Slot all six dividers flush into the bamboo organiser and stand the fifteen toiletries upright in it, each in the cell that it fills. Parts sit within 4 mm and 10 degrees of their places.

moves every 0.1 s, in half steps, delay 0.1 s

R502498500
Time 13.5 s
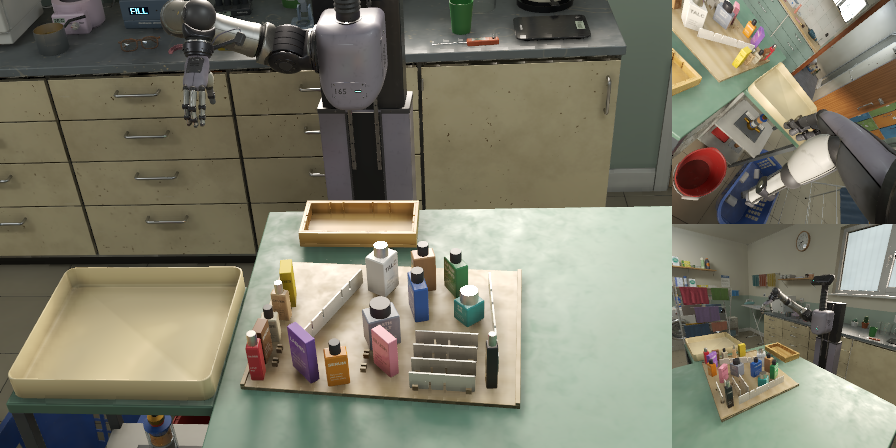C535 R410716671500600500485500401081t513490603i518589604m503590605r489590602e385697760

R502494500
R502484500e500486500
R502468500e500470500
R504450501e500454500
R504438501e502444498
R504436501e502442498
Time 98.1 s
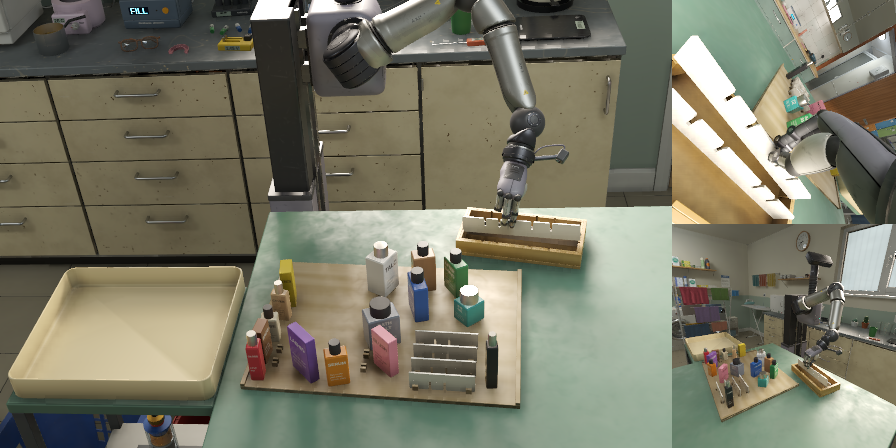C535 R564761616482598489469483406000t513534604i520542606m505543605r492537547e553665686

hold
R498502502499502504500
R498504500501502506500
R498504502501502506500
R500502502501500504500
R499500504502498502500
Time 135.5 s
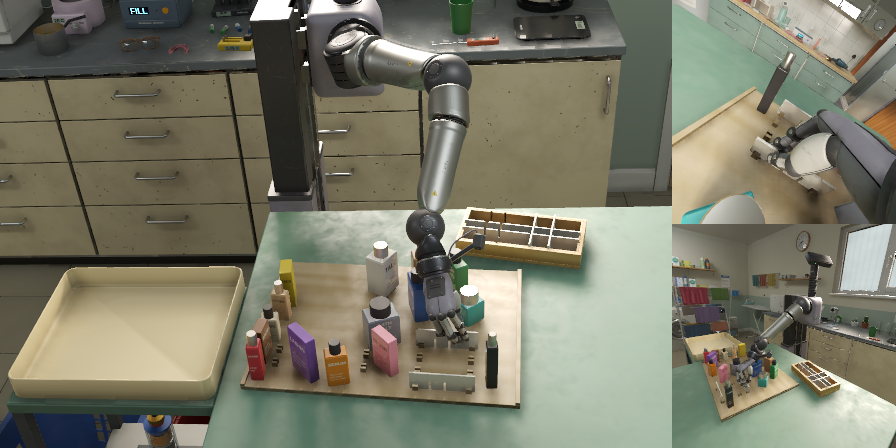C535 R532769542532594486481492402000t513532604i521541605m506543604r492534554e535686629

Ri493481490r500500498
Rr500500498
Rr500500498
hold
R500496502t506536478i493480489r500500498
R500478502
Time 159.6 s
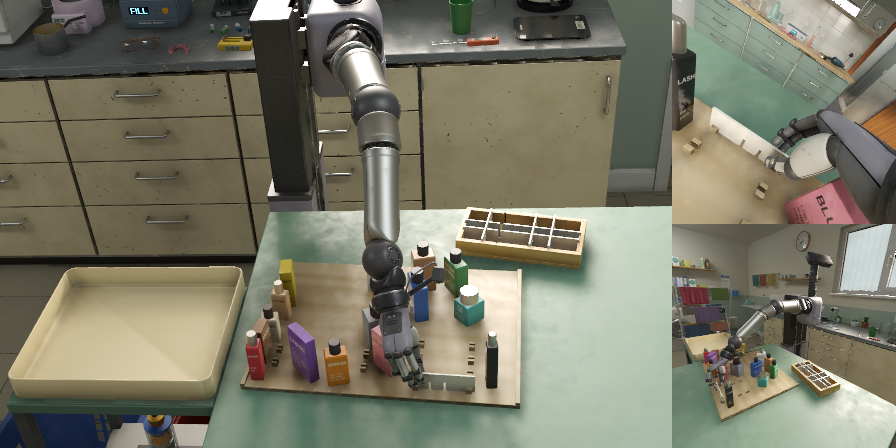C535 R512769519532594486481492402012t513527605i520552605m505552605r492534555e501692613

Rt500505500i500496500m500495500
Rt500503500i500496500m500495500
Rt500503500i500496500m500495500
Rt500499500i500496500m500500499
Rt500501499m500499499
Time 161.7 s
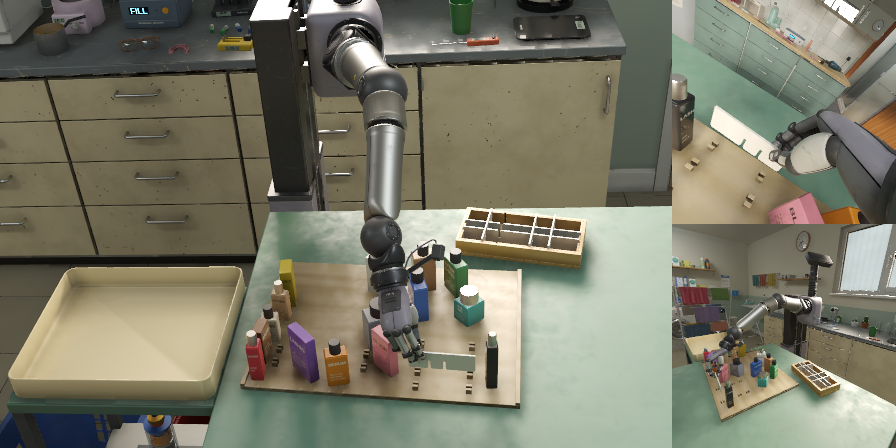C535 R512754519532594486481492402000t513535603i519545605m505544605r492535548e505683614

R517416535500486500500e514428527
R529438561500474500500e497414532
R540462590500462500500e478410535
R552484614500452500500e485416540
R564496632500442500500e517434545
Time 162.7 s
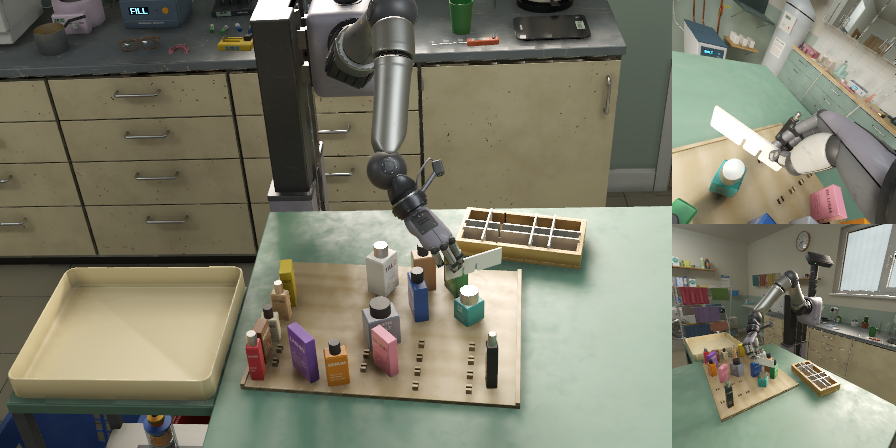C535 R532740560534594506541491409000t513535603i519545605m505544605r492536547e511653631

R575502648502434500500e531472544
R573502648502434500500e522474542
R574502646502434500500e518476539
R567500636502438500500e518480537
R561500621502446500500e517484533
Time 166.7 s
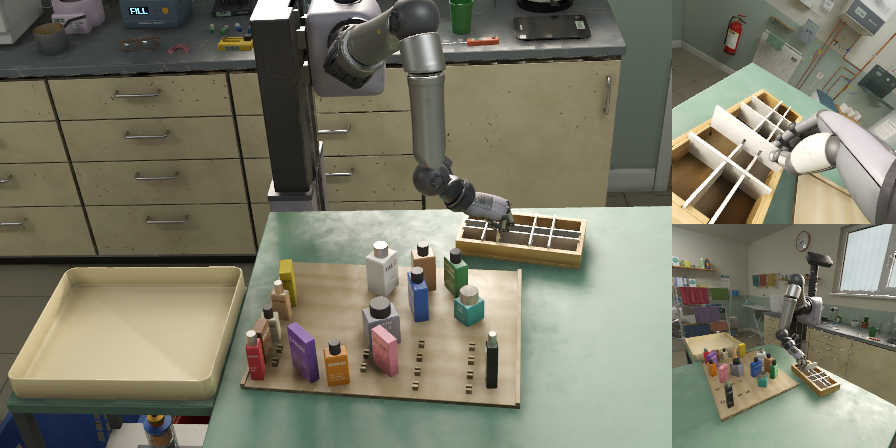C535 R558762613522593529595486471000t513535604i519545605m505544605r491537546e521657633

R498502502
hold
hold
hold
R500510502
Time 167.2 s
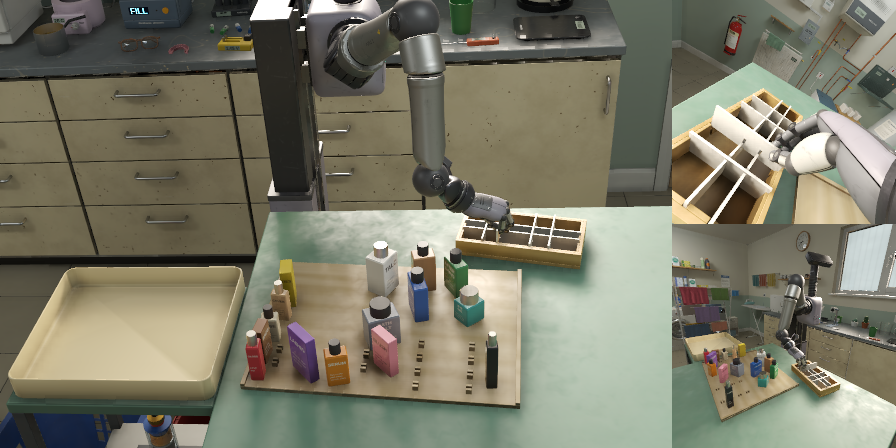C535 R558762613523593529595486471000t513535604i519545605m505544605r491537546e521658632

R500522502498500498500
R498532502
R498532502499500496500
R498522502
hold
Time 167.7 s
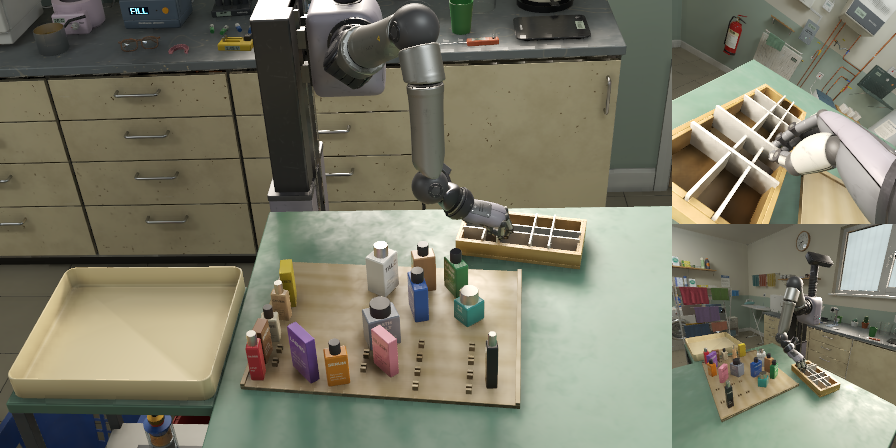C535 R558767613524593528595485472000t513535604i519545605m505544605r491537546e521661629

R500502502t502531481i497484492m498480486
hold
hold
Rt500517493i498492497m499489494
Rt499500500i499500500m500499500
Rt500499500i499501500m500501500
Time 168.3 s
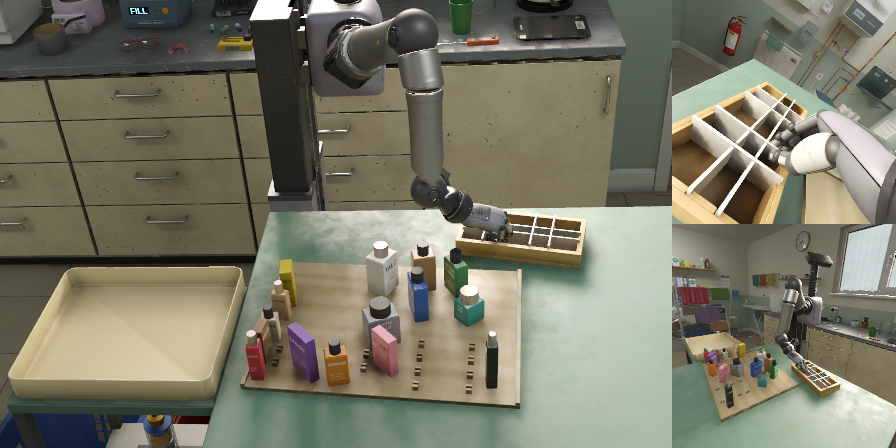C535 R558768613525593528594484471000t513534604i520545605m506544605r491537546e520663628

Rt500498500i500503500m499503500
Rt500497499i500504499m500504499
Rt500492500i500508500m500509500r500499502
Rt500489500i500509500m500510500r501498505
Rr501498506
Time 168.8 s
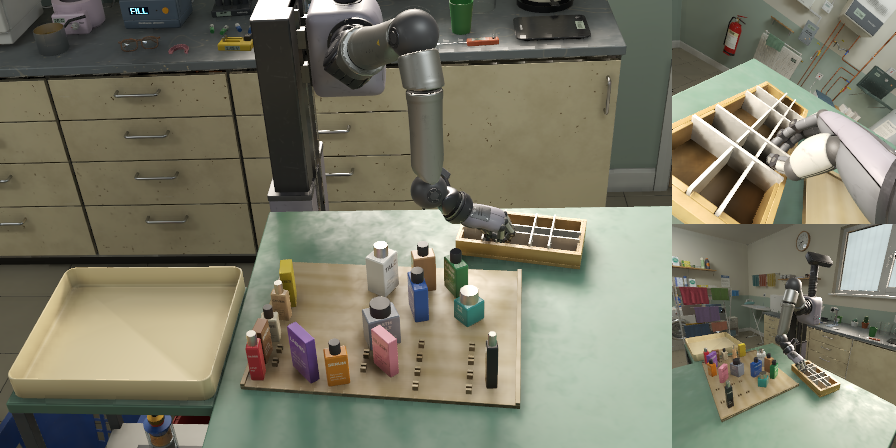C535 R558768613524593528594484471011t513528604i520552605m505552605r491536548e520663628

Rt500492501r500498505
Rt500492501r500499504
Rt500492501
Rt499492501
R498490502t499493501r500500501
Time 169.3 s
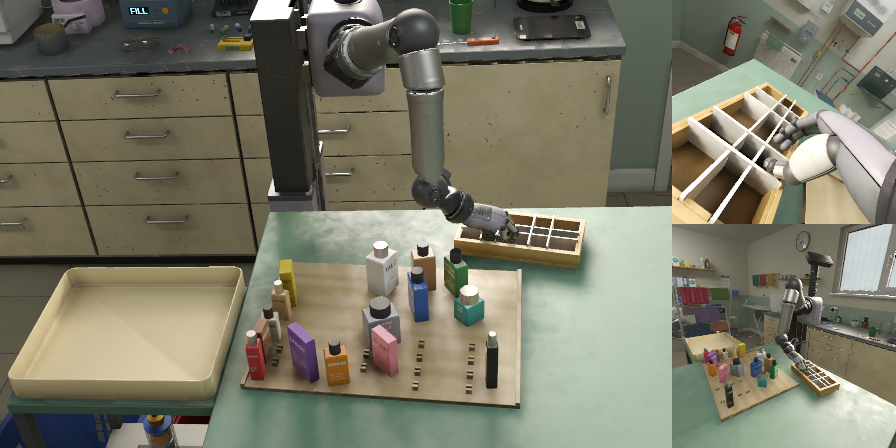C535 R558768613524593528594484471022t513523604i520557605m505557605r492533555e520663628

R498474502t499493501
R498444502
R499414504t499500500
R499390504t500504500e497424566
R499376504e495420580
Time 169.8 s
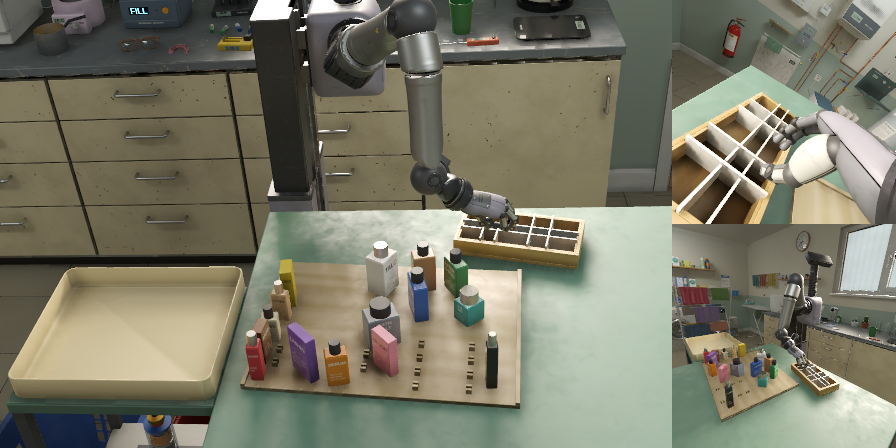C535 R558758613524593528594484471028t512517605i520557605m505557605r492533555e520657633

R500374502
R500378502
R500394502e506454578
R500418502e518472566
R502446502
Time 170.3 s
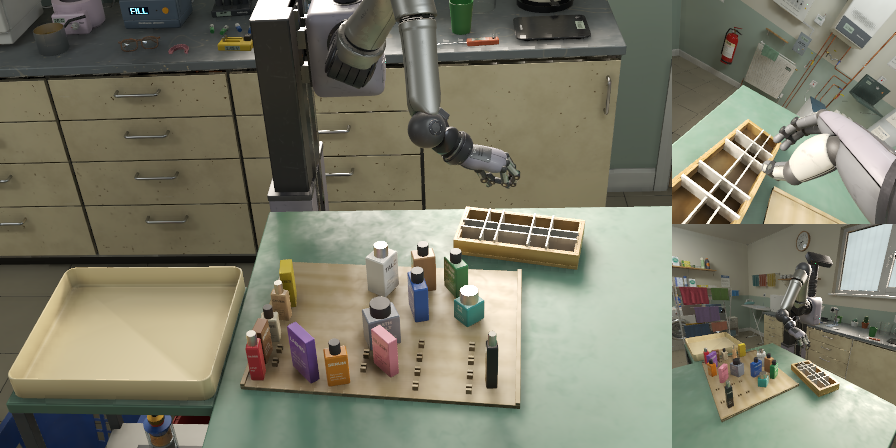C535 R558733613525593528594484471024t512520605i520557605m505557605r492533555e518641650

R502472502
hold
hold
hold
hold
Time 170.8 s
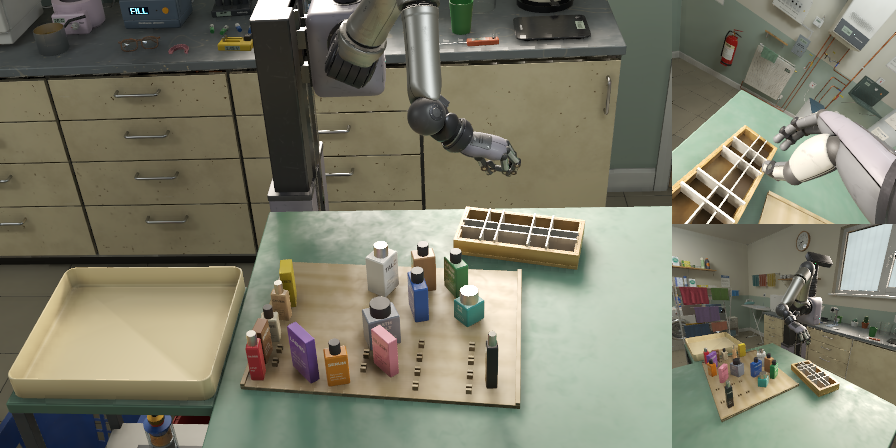C535 R558728613524593528594484471024t512521605i520557605m505557605r492533555e520639656

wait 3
R498498500502502500500
R495498495508504501500
R490496488513508504500
R485496479519512505500
R480494472527516508500
R473494467533520509500e489512468
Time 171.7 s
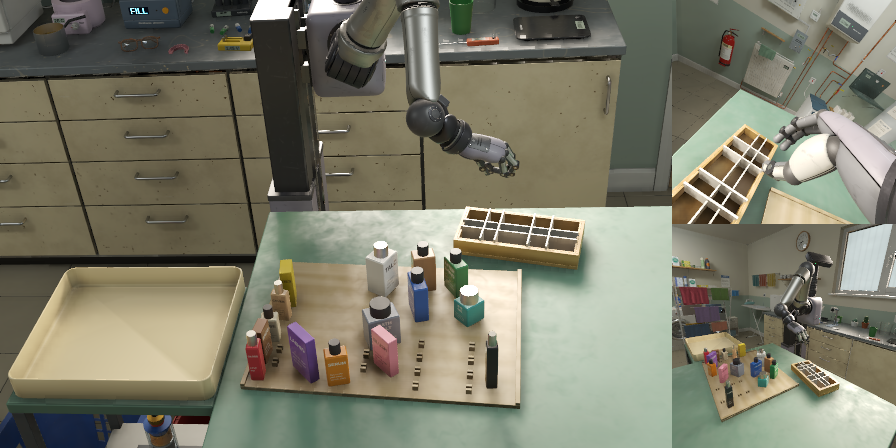C535 R557728611524591533593487467024t512521605i520557605m505557605r492533555e520640654

R466494462538524514500e486514463
R456496456542530519500e482516459
R445498451547534524500e483520455
R436500447550540528500e482524450
R424502443553546535500e480528448
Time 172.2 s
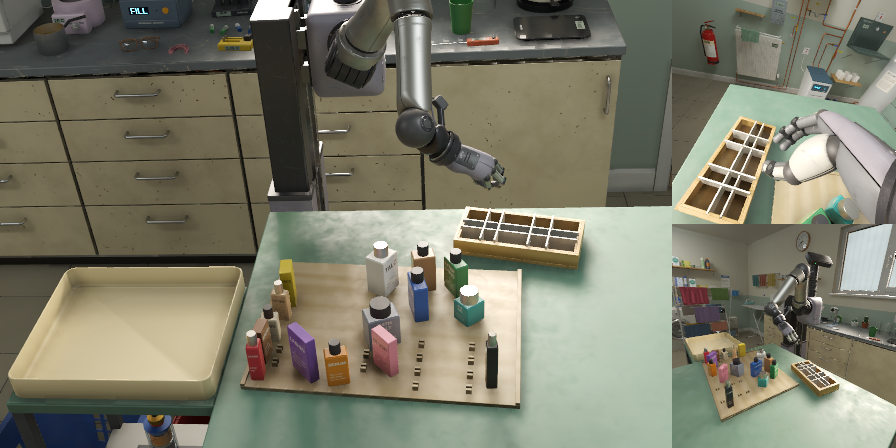C535 R549727603523581554586510449024t512521605i520557605m505557605r492533555e518643646

R412506441556552542500e478530448
R402510440557558548500e476534447
R392512440556564556500e474538447
R382514442553568561500e474540449
R373516445550574569500e472542451
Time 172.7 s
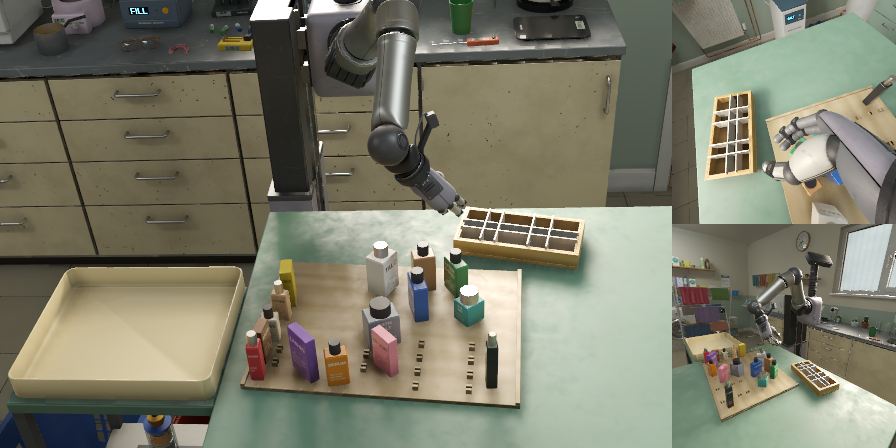C535 R530728591526562574552556436024t512521605i520557605m505557605r492533555e513650635

R367516448547578574500e469544452
R364516452540582577500e469546454
R361514457536582581500e469548456
R358510463527584583500e470546461
R359506469520582586500e469546465
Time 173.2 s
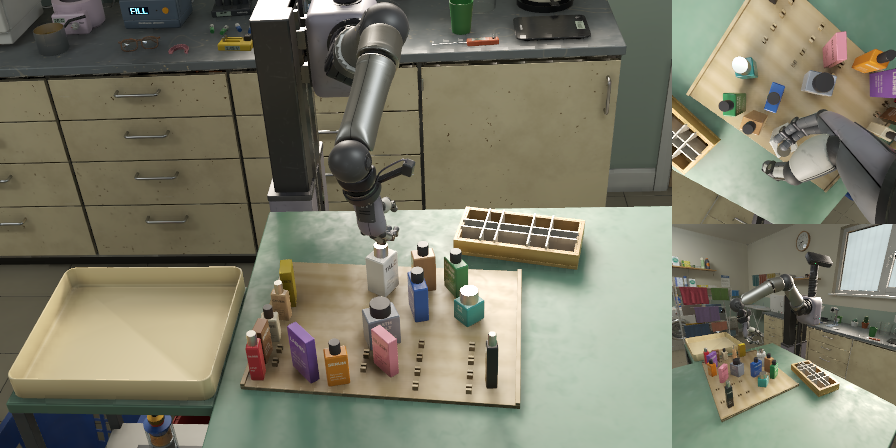C535 R502731579539553575478585451024t512521605i520557605m505557605r492533555e506659625

R364502474514578587500e471546469
R372496479509574584500e470544471
R379490482503568582500e472542475
R389486486500560577500e471540477
R402484490496554572500e477536482
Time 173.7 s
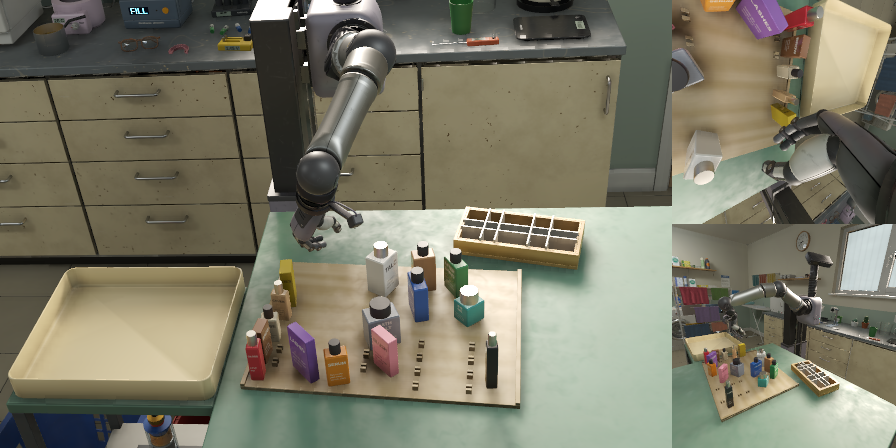C535 R473732572539571558415552492024t512521605i520557605m505557605r492533555e500668619

R416482492494546564500e480534485
R430482495491538555500e484528489
R444484497493528545500e485524492
R458486499494522536500e489520494
R474490500496514524500e488512496
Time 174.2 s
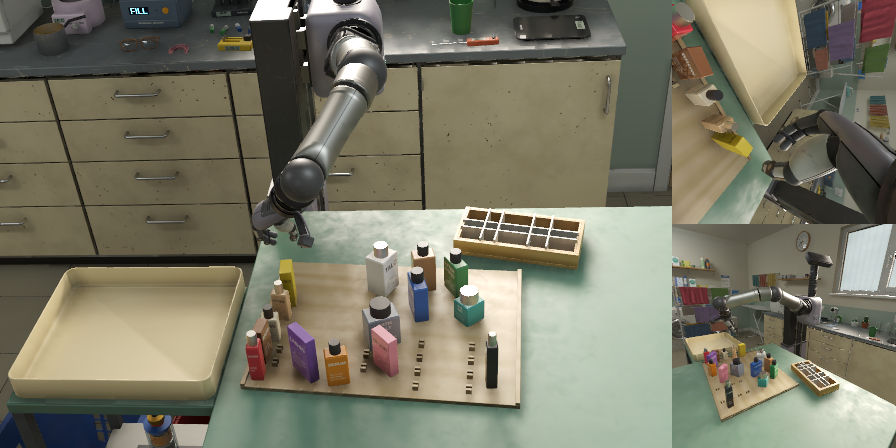C535 R454730569519587544403510523024t512521605i520557605m505557605r492533555e496674616

R488494502498508514500e494508497
hold
hold
hold
hold
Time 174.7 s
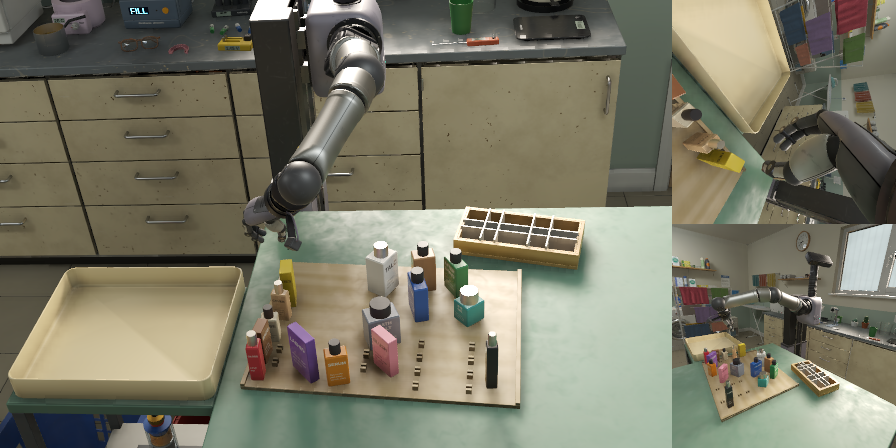C535 R451729569512590542404500529024t512521605i520557605m505557605r492533555e495675615

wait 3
R501516504
R501538504500498500500
R501566504
R502584502500496500500
R502580502
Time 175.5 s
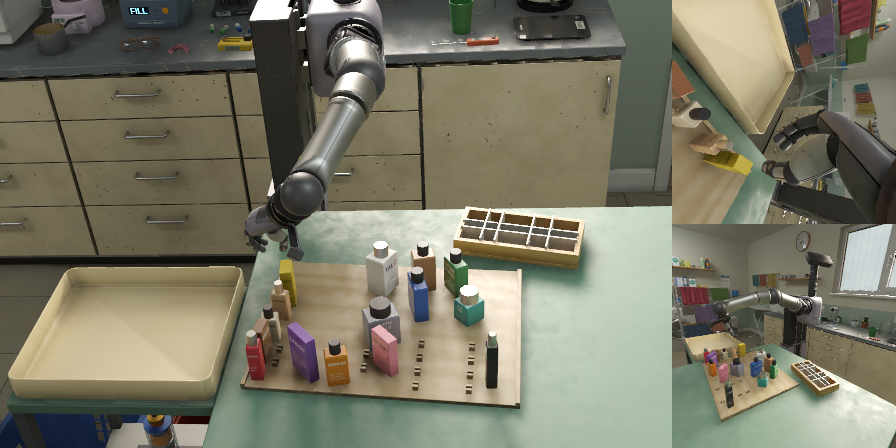C535 R451736569512590542404500528024t512521605i520557605m505557605r492533555e495677614

R502564502
R502538502498500500500
hold
hold
hold
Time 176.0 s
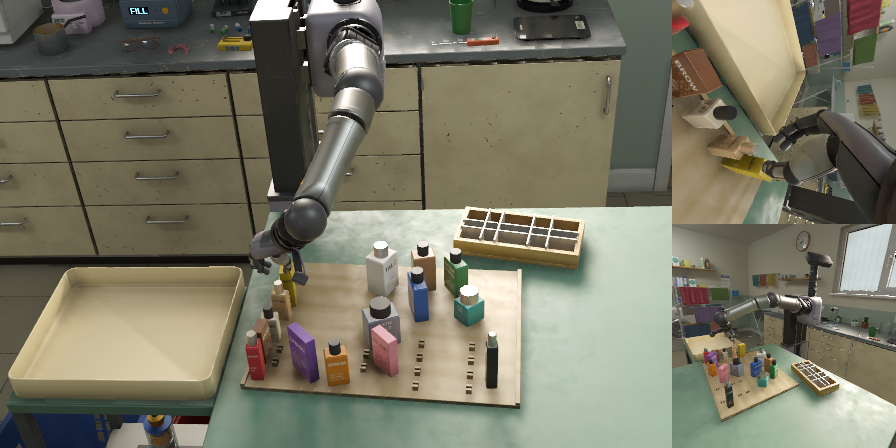C535 R451747569512590542404500527024t512521605i520557605m505557605r492533555e494682613

hold
R501520504500502500500
R501540504
R499556504
R500554502500502500500
R500538502
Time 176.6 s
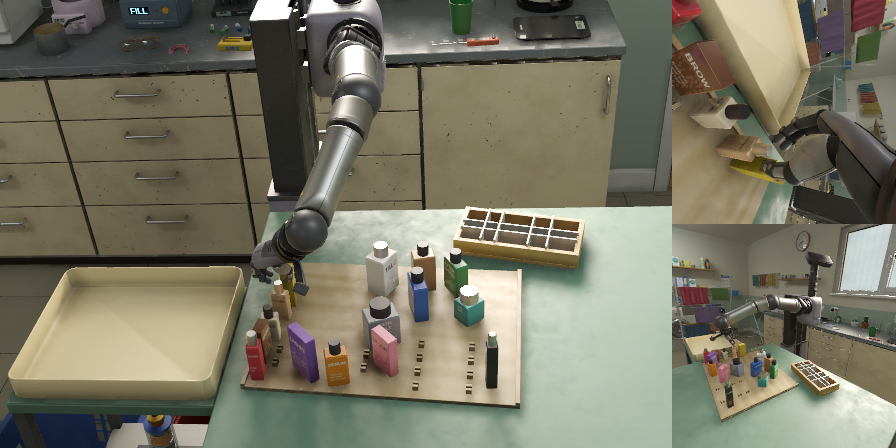C535 R451754569512590542404500528024t512521605i520557605m505557605r492533555e493685612

hold
hold
hold
hold
Rt500506500i500497501m500496501
hold
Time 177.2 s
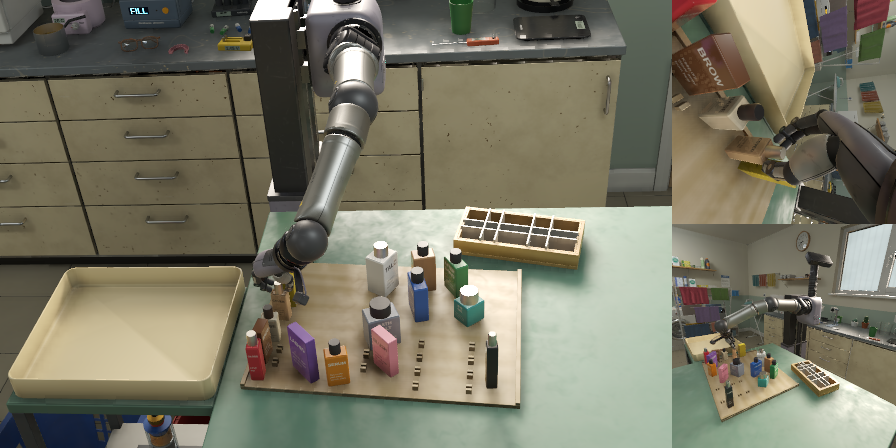C535 R451757569513590542404500529024t512521605i520557605m505557605r492533555e491688612

Rt500506500i500496500m500495500
Rt500506500i500494500m500494500
Rt500501500i500498500m500494500
Rm500494499
Rt501507498i500496499m500498499
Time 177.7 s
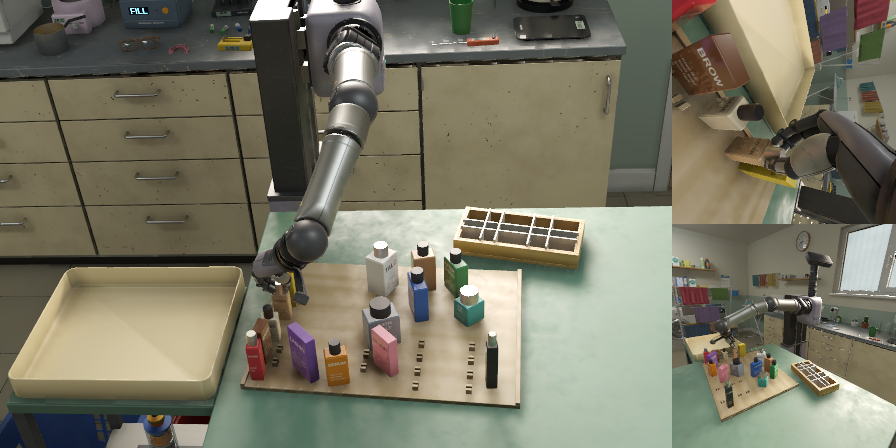C535 R451757569513590542404500528013t512525605i520553606m505550606r492533555e491688612

Rr500501499
Rt501507498m500500499r500501498
Ri499496499
hold
hold
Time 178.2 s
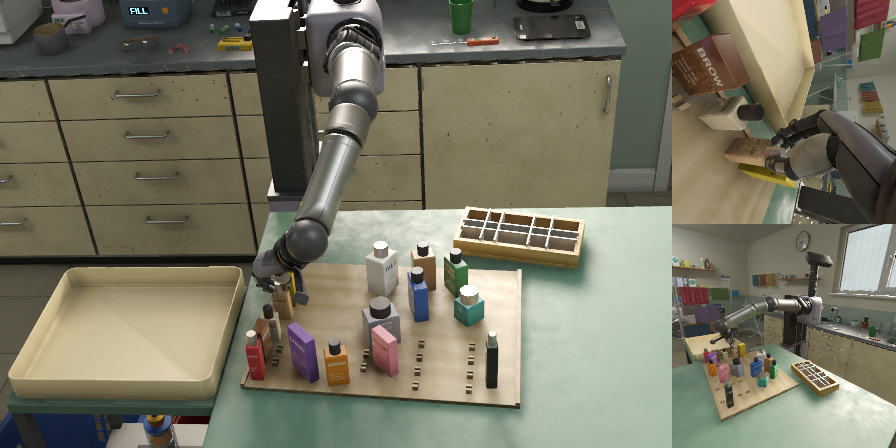C535 R451757569513590542404500528013t512527605i521553606m506550606r492534554e491688612

hold
hold
R502486502
R502464502
R506432503500498500500
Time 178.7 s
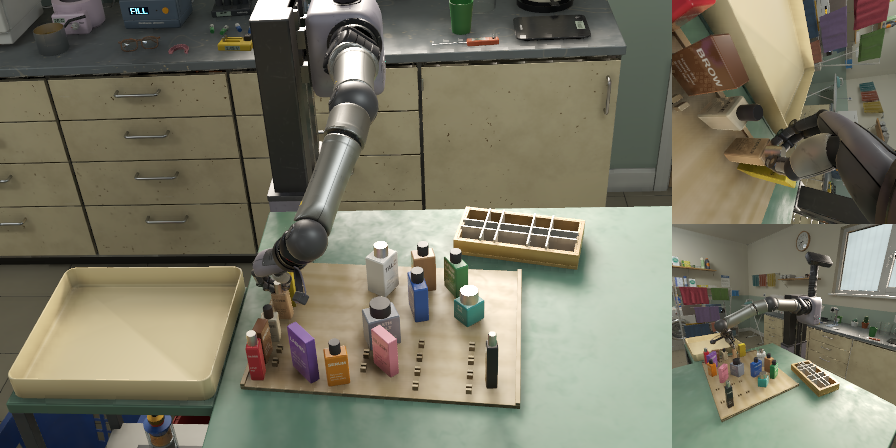C535 R451756569513590542404500528011t513528604i520552606m506551606r492534553e491688612

R509396506500496500500t500504499m500497498r500500499
R524374512500486500500e546416526
R545366520500470500500e566394541
R574384528500450500500
R605416537500432502500
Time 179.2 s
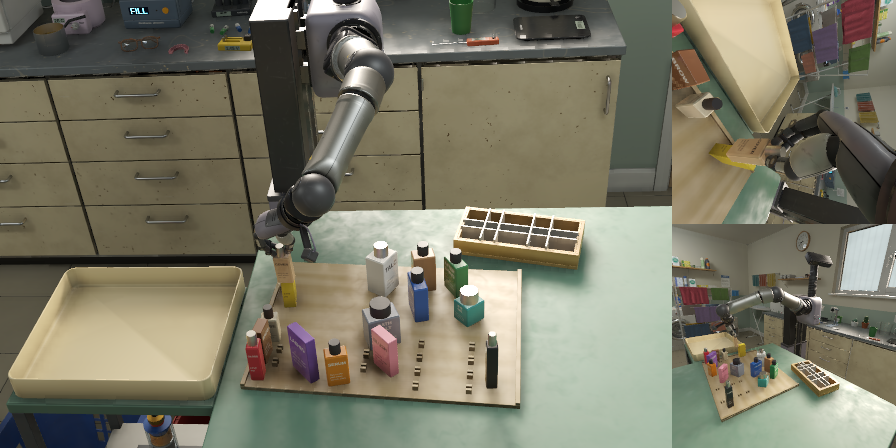C535 R455734571508590543402501518011t513527605i520551606m506551605r492534553e499674616

R628452545500416502500
R642478549500408502500
R644492552502406500500
R641498553502406500500e577442626
R639498553502406500500e559450625
